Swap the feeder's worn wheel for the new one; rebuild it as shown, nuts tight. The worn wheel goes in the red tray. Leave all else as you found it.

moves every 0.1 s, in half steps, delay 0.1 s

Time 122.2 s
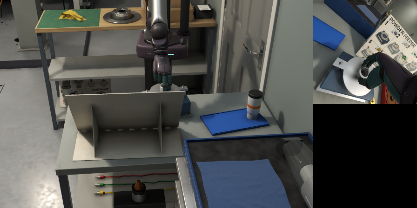C532 R511708615499600500510500400036t515521624i524571626m505572626r490542556l478542551e505610718

Rt500496500i500504500m500504500
Rt500493500i500508500m500508500r500499502l500499501
Ri500507500r500497503l500500503
R499498502t500497500i500504500m501503500r500499506l500499503
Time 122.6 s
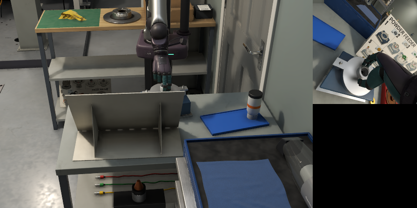C532 R510708615499600500510500400048t515515624i524577626m506578626r490542557l478541551e504610718

Rm501500499r500499504l501498506
Rt500501500r500500503
Rr500500502l500500503
R498490501r500500502l500500502
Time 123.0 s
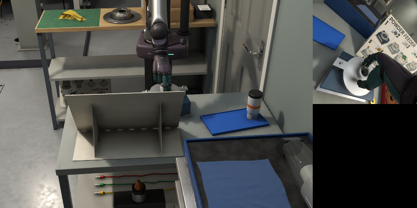C532 R511708615499600500510500400051t515513624i524580626m506580625r490540562l478539557e504610718

R498476501r500500502
R493460502r500500502
R486450507r500500502
R460450512
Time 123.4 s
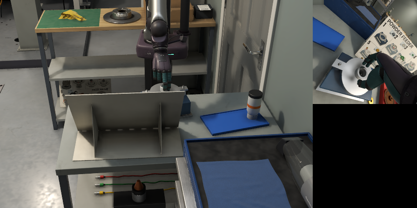C532 R510704615499600500510500400051t515514624i524580626m506580625r490540565l478539559e504609719

R423456519
R390470525500502500500
R369486528500504500500
R366510529500506500500
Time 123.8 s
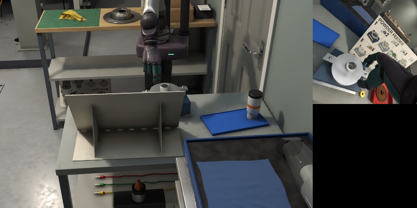C532 R497698618499600500509500400051t515514624i524580626m506580625r490540566l478540559e500607724

R368536530501506498500
R386564526
R412588520501500498500
R445608514
